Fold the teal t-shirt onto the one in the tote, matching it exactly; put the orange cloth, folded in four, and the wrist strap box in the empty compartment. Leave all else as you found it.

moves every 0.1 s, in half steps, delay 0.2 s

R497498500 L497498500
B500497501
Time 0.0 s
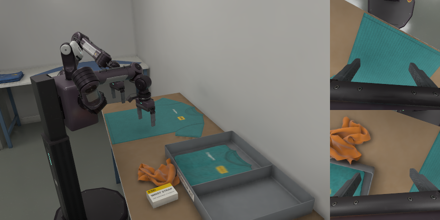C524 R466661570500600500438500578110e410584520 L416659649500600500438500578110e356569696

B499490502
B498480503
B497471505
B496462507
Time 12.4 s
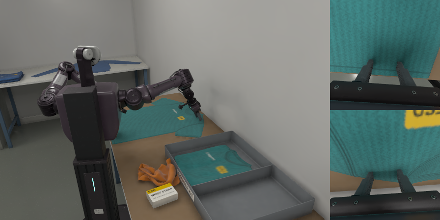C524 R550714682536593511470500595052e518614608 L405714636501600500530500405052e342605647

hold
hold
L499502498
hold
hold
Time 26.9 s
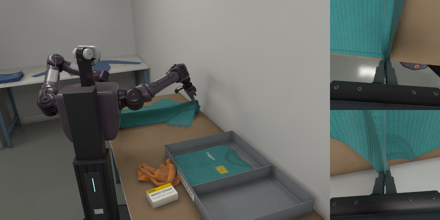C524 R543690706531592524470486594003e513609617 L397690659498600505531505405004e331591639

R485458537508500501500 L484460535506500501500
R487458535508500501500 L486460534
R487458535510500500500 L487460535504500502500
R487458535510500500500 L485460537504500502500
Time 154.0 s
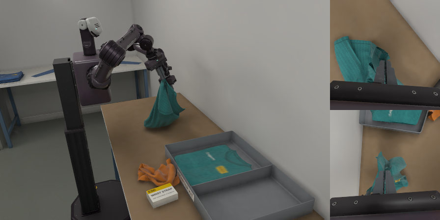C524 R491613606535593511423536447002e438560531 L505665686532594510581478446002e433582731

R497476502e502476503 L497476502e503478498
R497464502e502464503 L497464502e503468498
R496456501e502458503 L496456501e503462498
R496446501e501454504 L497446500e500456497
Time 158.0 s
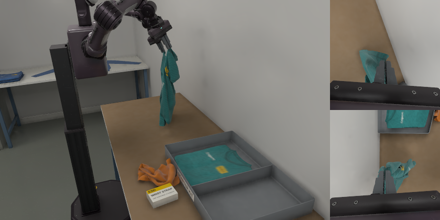C524 R502571605543589514419545462002e439523530 L491596714541590513591461484002e403524749

R518496506503504498500 L474458545494484495500e455490510
R518496506503504498500 L474458545494484495500e457498513
R519496508502504499500 L473460546495482494500e461506515
R522496508502504499500 L473460544494482492500e464510515
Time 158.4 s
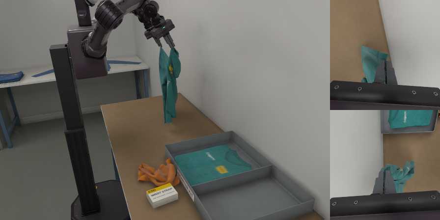C524 R506570606545588515419548466002e440522531 L486587724543589513590457498002e392523752

R523496507503504498500 L473460544492484493500e465510514
R523496507504504499500 L473460546494484495500e466510511
R523494507504504499500 L472460545494484495500
R523496507502504499500 L474464538494486495500
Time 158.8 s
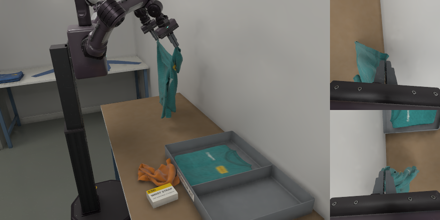C524 R511569608546587515418549469002e442520534 L481578734545588514587453512002e383525756

R519496505500504497500 L479470532496488495500
R514496505 L484478525498490497500
R510498503502502499500 L488484517498492497500
L493490508
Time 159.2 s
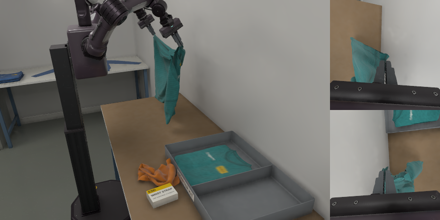C524 R517569609547587515418550473002e445519537 L476571743547587515584450523002e376528758

L496496501
hold
hold
hold
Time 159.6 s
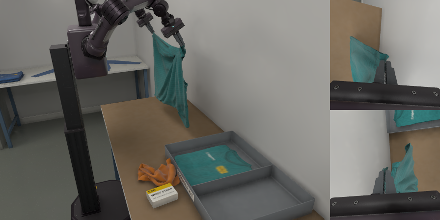C524 R519569610548587515418550474002e445519538 L474569746548586516582450527002e375529758

hold
hold
R498498497 L498498497
R498498494
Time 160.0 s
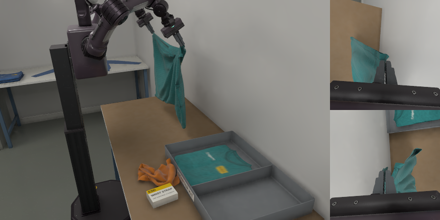C524 R518569610548586515418550474002e445519537 L474569745548586516582450527002e375529758

hold
hold
hold
hold
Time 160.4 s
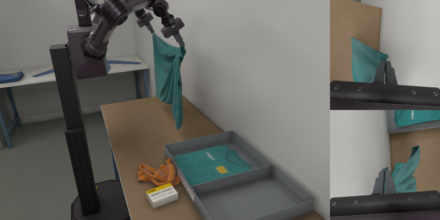C524 R519569609548586515418550474002e445519537 L475569745548586516582450527002e375529758

R497498500
hold
hold
hold
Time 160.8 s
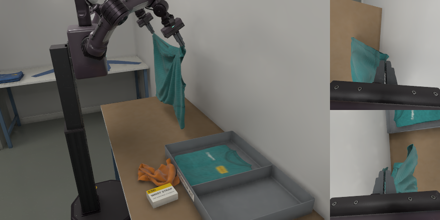C524 R519569609548586515418550474002e445519537 L475569745548586516582450527002e375529758

hold
hold
hold
hold
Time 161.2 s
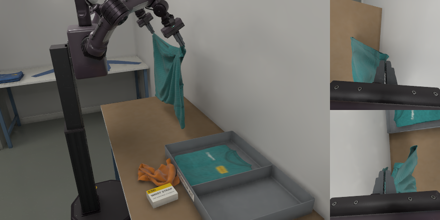C524 R519569609548586515418550474002e445519537 L475569745548586516582450527002e375529758

hold
hold
hold
hold
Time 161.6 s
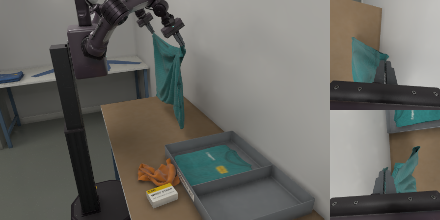C524 R519569609548586515418550474002e445519537 L475569745548586516582450527002e375529758

hold
hold
hold
hold
